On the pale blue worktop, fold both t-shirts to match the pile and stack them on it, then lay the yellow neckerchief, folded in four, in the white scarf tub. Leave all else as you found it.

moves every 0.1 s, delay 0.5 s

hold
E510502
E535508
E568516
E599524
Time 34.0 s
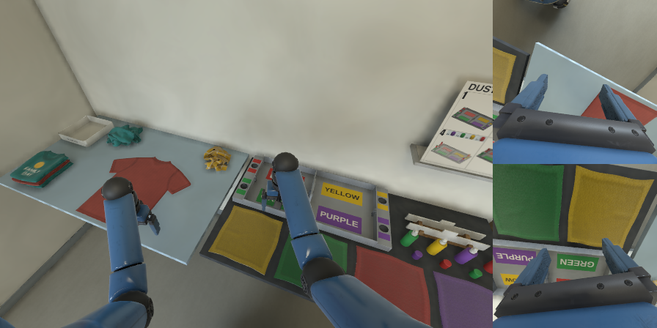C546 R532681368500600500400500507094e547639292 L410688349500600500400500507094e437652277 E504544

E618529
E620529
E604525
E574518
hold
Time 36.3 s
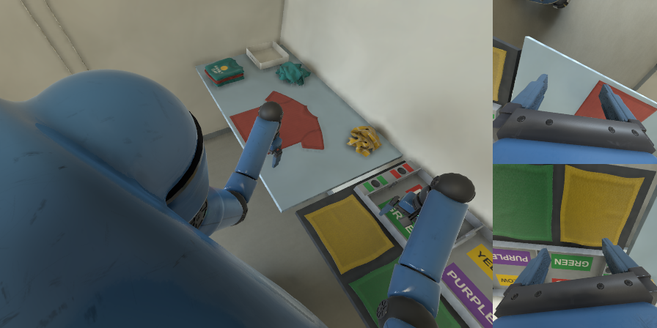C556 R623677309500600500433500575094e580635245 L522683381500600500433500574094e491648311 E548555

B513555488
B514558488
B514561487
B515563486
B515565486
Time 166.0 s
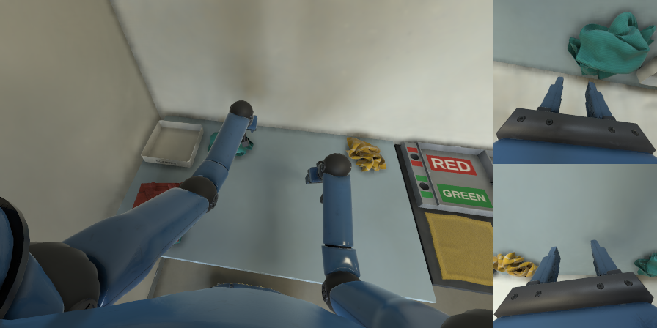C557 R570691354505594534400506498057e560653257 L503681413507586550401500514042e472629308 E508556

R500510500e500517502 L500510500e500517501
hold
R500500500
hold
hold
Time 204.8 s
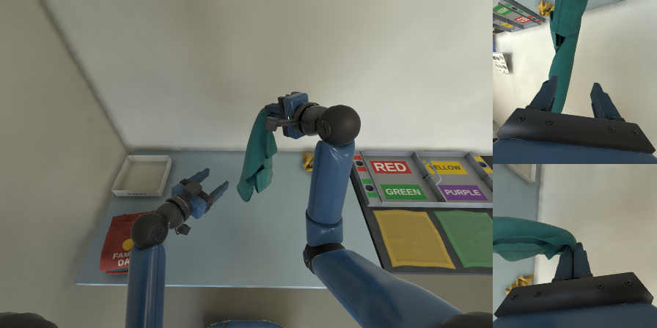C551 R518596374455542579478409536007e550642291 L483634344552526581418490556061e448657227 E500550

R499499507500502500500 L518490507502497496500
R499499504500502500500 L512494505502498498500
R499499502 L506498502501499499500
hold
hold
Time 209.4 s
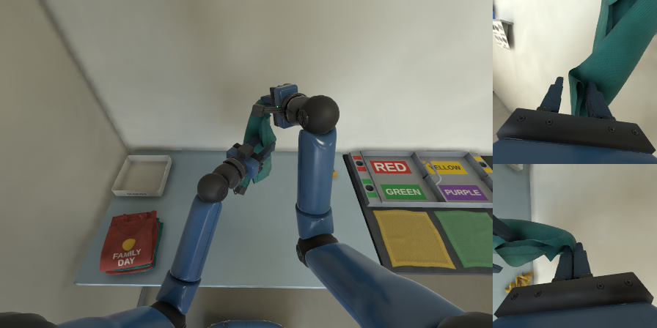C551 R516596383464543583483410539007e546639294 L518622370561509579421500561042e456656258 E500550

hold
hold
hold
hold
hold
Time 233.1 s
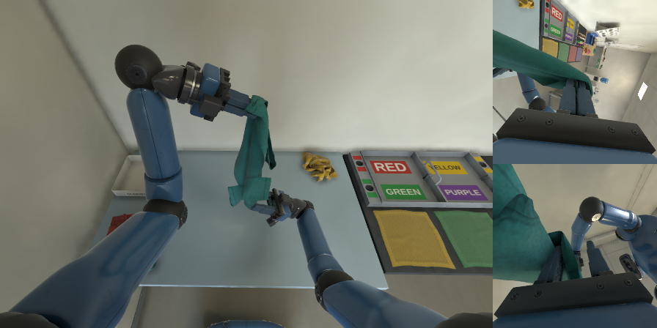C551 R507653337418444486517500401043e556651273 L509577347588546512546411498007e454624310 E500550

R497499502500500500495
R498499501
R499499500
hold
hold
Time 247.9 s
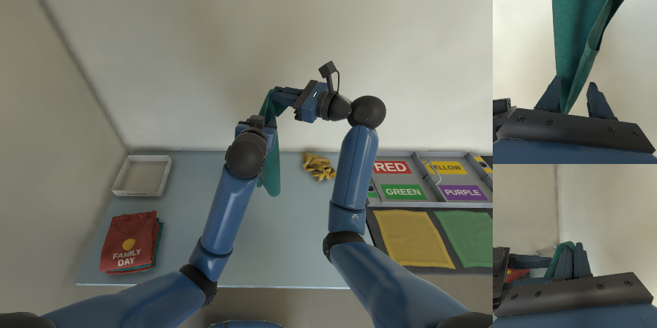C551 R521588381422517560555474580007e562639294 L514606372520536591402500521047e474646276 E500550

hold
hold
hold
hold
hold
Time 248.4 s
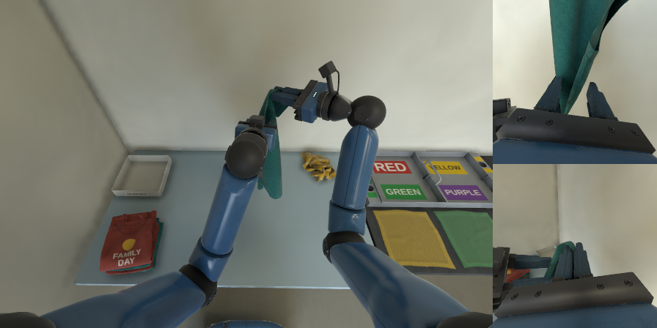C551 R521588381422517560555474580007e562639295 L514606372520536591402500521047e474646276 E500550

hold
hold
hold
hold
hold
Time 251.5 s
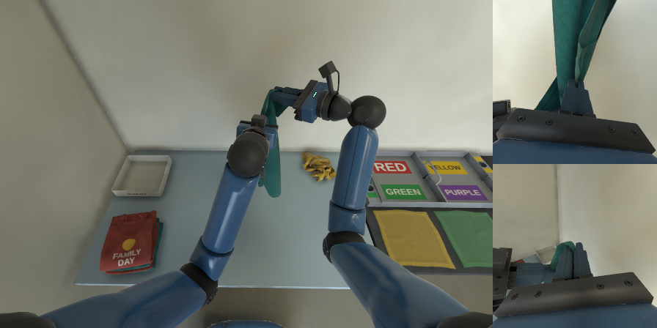C551 R521588381422517560555474580007e562639295 L515606373520536591402500521003e474646277 E500550

hold
hold
hold
hold
hold
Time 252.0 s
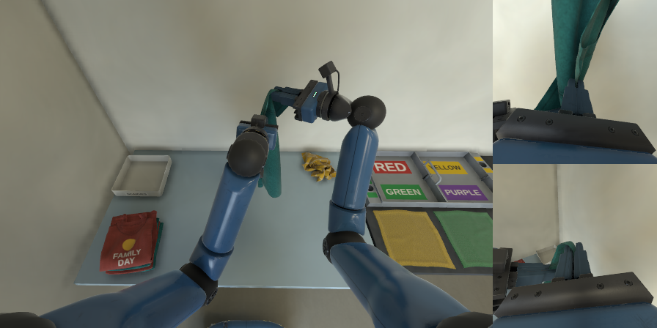C551 R521588381422517560555474580007e562639295 L515606373520536591402500521003e474646277 E500550

hold
hold
hold
hold
hold
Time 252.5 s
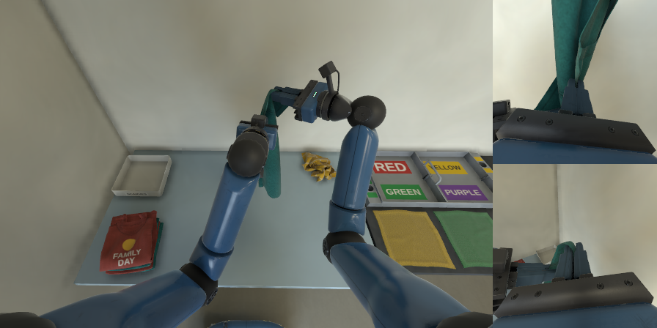C551 R521588381422517560555474580007e562639295 L515606373520536591402500521003e474646277 E500550

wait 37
R500500499500500500526
hold
hold
R500499500
hold
hold
hold
hold
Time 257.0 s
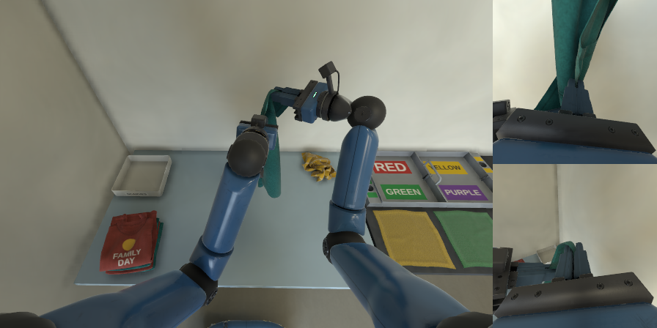C551 R521588381422517560555474580007e562639294 L515606373520536591402500521003e474646277 E500550

hold
hold
R499499500498500498500
R498498501495501496500
R497497502493502492500
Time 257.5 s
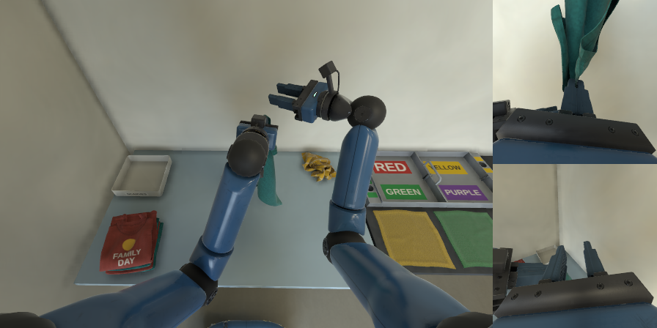C551 R521588381422517560555474580033e562639294 L515606373520536591402500521003e474646277 E500550

R497497502490503489500
R497497502488503488500
R497498502487503487500
R499499502487504486500
R499499501487504487500
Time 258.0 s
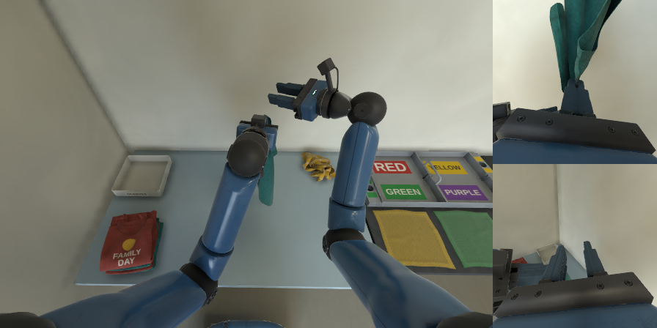C551 R521588381423524559555476580033e561636299 L515606373520536591402500521003e474646277 E500550

R500499500488503487500
R500500499491502490500
hold
R500500500499501499500
hold
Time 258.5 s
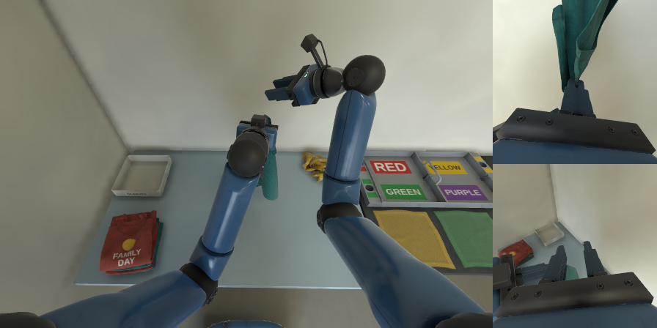C551 R520587382435551556554481582033e557626309 L515606373520536591402500521003e474646277 E500550

hold
hold
hold
hold
L500499499
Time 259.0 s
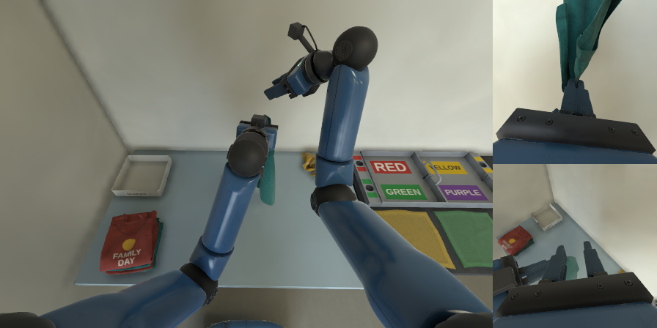C551 R520587382445567550555484582033e554618315 L515606373520536591402500521003e474646277 E500550

hold
L500499499
hold
hold
R500498500501500499519
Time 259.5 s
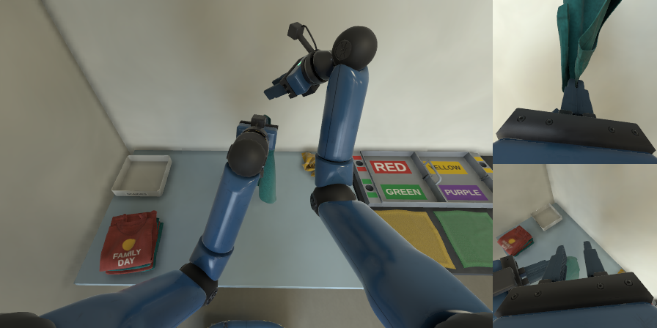C551 R520587383445567550555484582033e554618315 L515606373520536591402500521003e474646277 E500550

R500493501506502495500 L499500502
R499487503510505491500 L499501504
R499485503511505490500 L499501504
R499485501510505491500 L498500503501500500500
R499488501508504493500 L499500503
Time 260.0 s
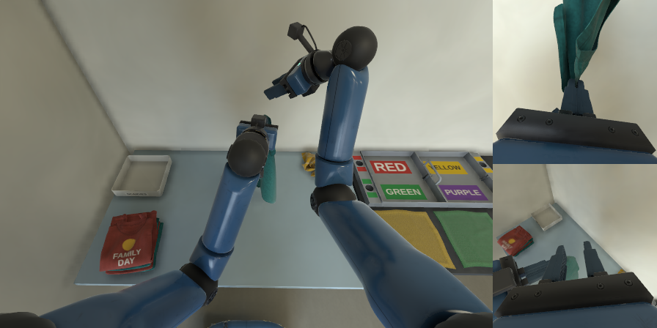C551 R520587383445567550555484582033e553618315 L515606373520536591402500521003e474646277 E500550

R500492500505502495500
R501496500503501498500
hold
hold
hold
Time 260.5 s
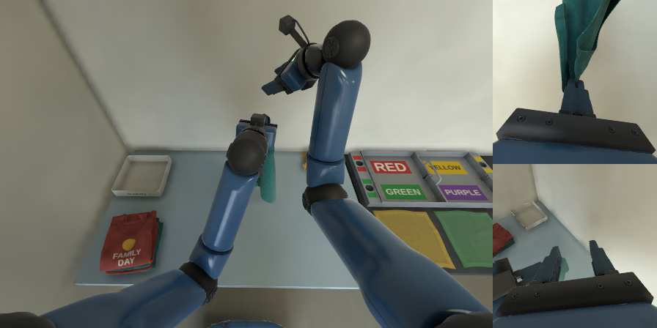C551 R520581384458565564557464574052e548617315 L514607375520535591402500521003e474646277 E500550

hold
hold
R499500499
L500500500
hold
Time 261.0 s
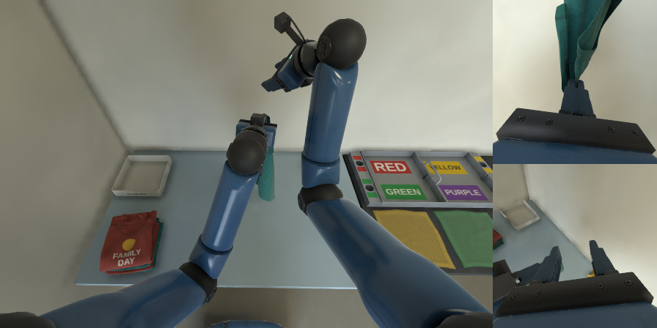C551 R520579384462563568557458570052e546616315 L514607375520535591402500521003e473646277 E500550

hold
hold
hold
hold
hold
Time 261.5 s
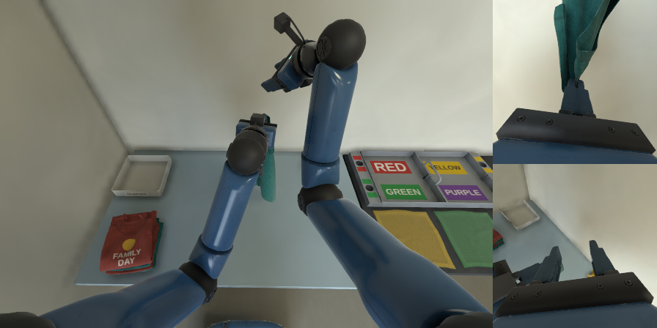C551 R519579384462563568557458570052e546617315 L514607376520535591402500521003e474646277 E500550

hold
hold
hold
R508501496502497501500 L499499500
R517503493505493502500
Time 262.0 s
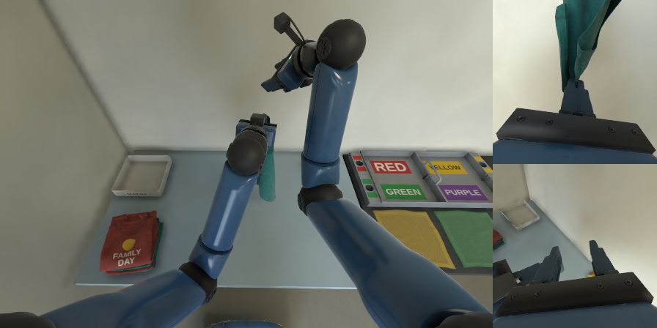C551 R519579384462563568557458570052e546617315 L514607376520535591402500521003e474646277 E500550

R527507492508490503500 L499499501
R533509490509488503500 L499499502
R533510489510486504500 L499499502
R529509489511486504500 L498498501
R523510489510486504500 L497498502
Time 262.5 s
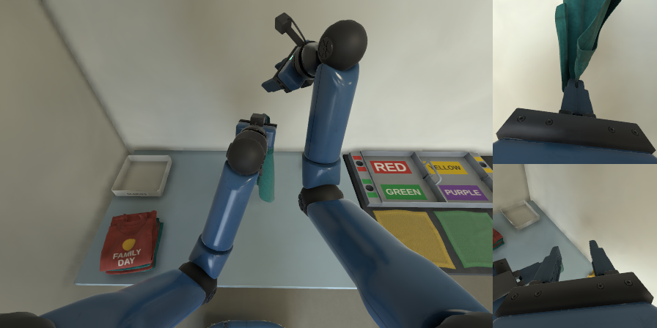C551 R521579383461562568556457571052e548617315 L514607376520535591402500521003e474646277 E500550

R517510489510486504500 L497498502
R511511489511489501500 L497498502
R507512490512492497500 L497498502
R505514491513494493500 L498498503
R505515491514496491500 L498497503
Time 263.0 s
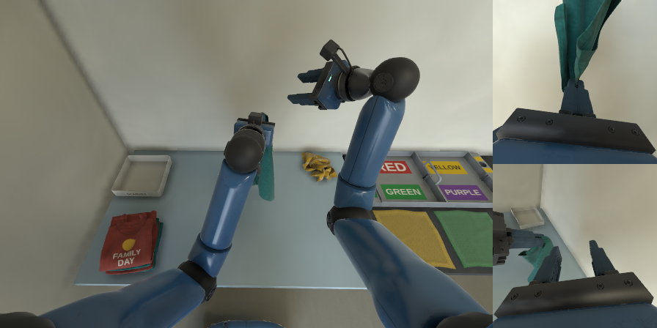C551 R536584378442546567542447574052e565629305 L513607377520535591402500521003e473646278 E500550

R504515491514497490500 L498496503500501499500
R504516491514497490500 L498496503
R504516491514498490500 L498495503
R503516491513498489500 L498495503501501500500
R503516492513497489500 L498494503
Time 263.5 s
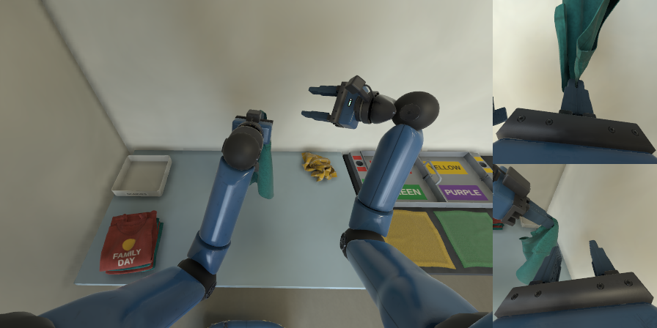C551 R544592372430533563525429565052e572640292 L512605378520535591402500521003e473645280 E500550

R503516492514497490500 L498494503
R502516492514497490500 L498494504
R502516493514497490500 L499495504
R502516493514497490500 L499494504
R501516494514497490500 L499494504501501500500
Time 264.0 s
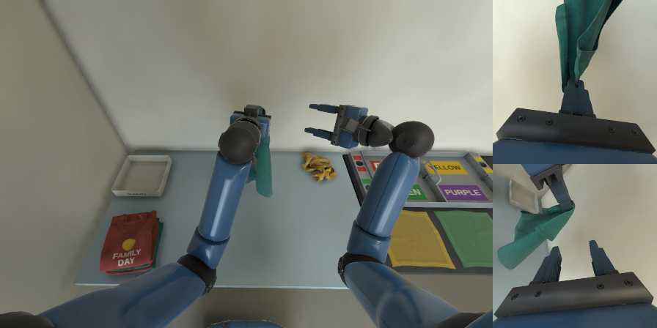C551 R546601367433530568506411544052e570647280 L511603380522535591403500523003e473644282 E500550

R501515495514498489500 L499494503
R501514495514498489500 L499495503
R500514496513497489500 L499496504
R500514497512498488500 L500496504500501500500
R499514498511499487500 L500496504
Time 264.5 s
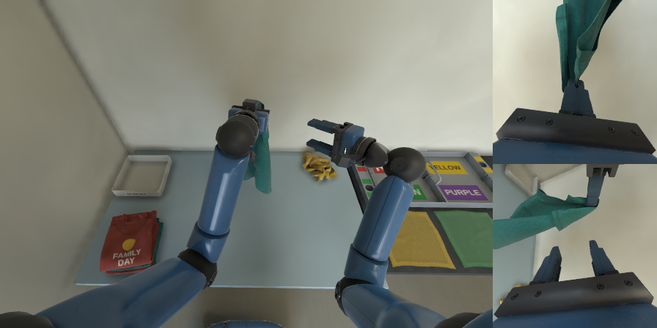C551 R547609364434524571488403521052e567652269 L510600382522535591403500523003e473642284 E500550

R498513498510500486500 L499496504
R497513498510500486500 L499496503
R496513498510500485500 L500496503501500500500
R496513499510500485500 L500496503
R494513499509500485500 L500496504501500499500
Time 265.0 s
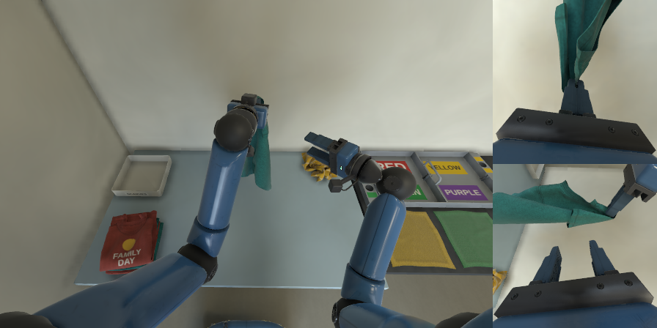C551 R547618361436519574464407493052e563656258 L510598385523534591403500525003e473640287 E500550

R493513499509501486500 L500496504
R492512499510501486500 L500496504
R492512499510500485500 L500496504501501500500
R491511498509500485500 L500497503
R490511498509501486500 L500497503
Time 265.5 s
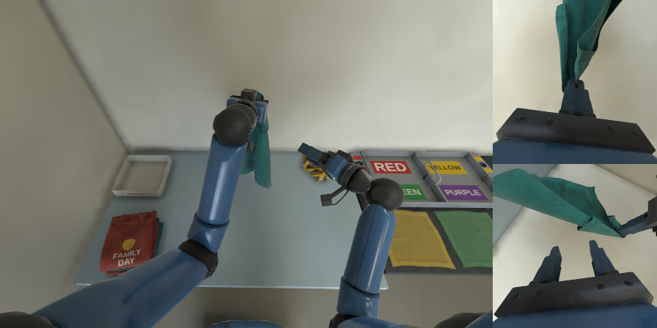C551 R545626361442522578440424476052e560657251 L509596387523533591403500525003e474639289 E500550

R489511499510501486500 L500496504
R488511500510500485500 L500496504
R487510500509500485500 L500497504501500500500
R486510499509500486500 L500497504
R486510499509500486500 L499497504
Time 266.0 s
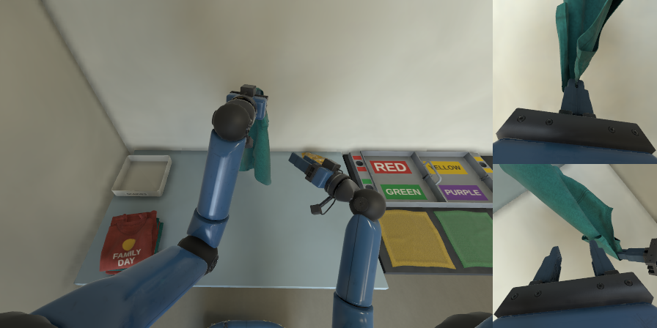C551 R541632360449523583421449465052e557658242 L510594389524532592403500526003e474638291 E500550

R487509500509501487500 L500497503
R489507500508500489500 L500498502
R492505499505500491500 L500498502501501500500
R494503500504500494500
hold
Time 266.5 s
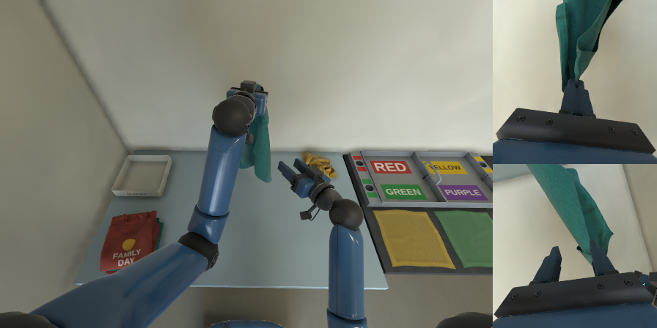C551 R533638360455521587411480459052e556658235 L510593392524531592403500526003e474636293 E500550

hold
hold
hold
hold
hold
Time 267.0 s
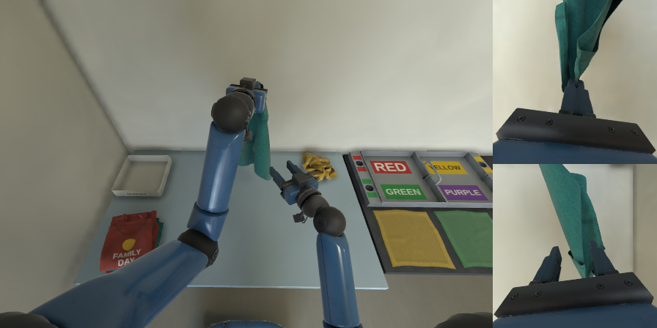C551 R529641360459518589409500458052e557658233 L509592393525531592404500526003e474636293 E500550

hold
hold
hold
R499499503501502500500 L502498503500497500500
R497499505501504500500 L504497506500495500500
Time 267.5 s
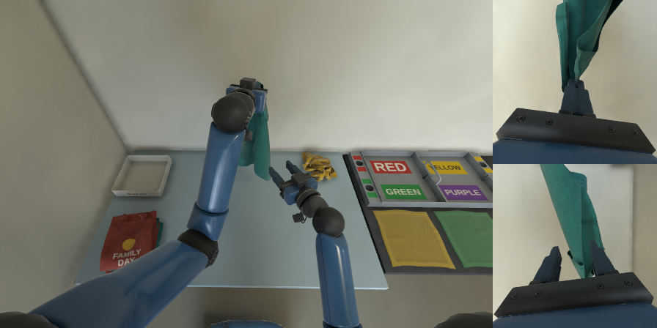C551 R529642360459518589409500458052e557658232 L510592393525531592404500527003e474636293 E500550

R494499507502505500500 L507496509500494500500
R493499509503505501500 L508496511500492500500
R492499510503506501500 L508495512500491500500
R492498509503506500500 L508495512500491500500
R492498509502506501500 L508495511500491500500
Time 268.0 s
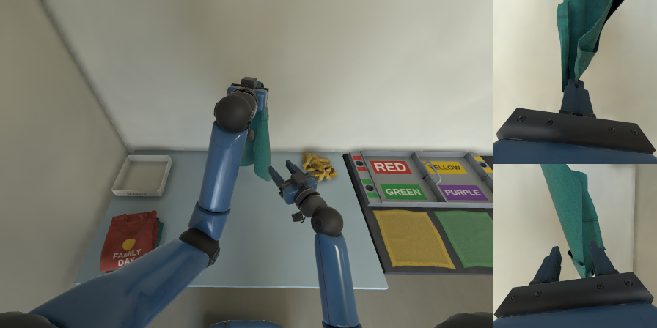C551 R528641361461517591408500461052e557658233 L511591395522531593403500523003e476635294 E500550

R492498509503506501500 L507495510500491500500
R492498509503506501500 L508495511501491500500
R492499509503506501500 L508495511501491500500
R492499509503506500500 L508495511500491500500
R492498509503506500500 L508495511500491500500
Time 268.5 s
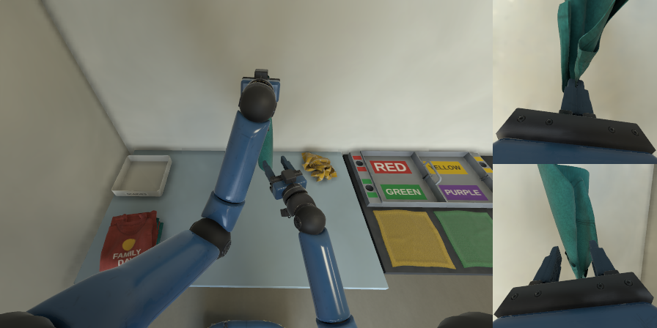C551 R524641367471512595404501471052e557658236 L515589401506531595400500507003e483628297 E500550

R492498509503507501500 L508495511500492500500
R492498509503506501500 L508495510500492500500
R492498508502505501500 L507495509500492499500
R494498507502505501500 L506496508500493499500
R496499504502504500500 L505497506500495500500
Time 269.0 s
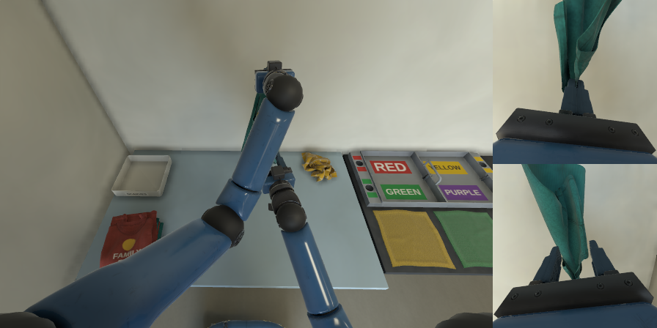C551 R519640372483506598402501483052e556658242 L519587408490531595401500489003e491619301 E500550

R497499503 L503497503500497500500
R498499501501501500500 L501498501
hold
hold
hold
